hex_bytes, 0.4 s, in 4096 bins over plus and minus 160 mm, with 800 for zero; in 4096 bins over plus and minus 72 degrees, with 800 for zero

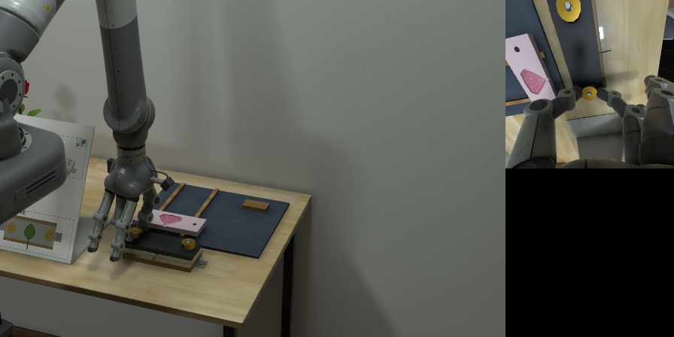R -241 979 1566, -1 100 0, -54 0 -84, 23, tips 0 -25 176, 30 102 174, 0 21 178, -30 102 173. Camera 1801, 1 47 88, 100 -2 0

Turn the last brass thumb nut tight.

8077FF7E080180281FCDA80076F81D8008517C88008CA8348008437D7
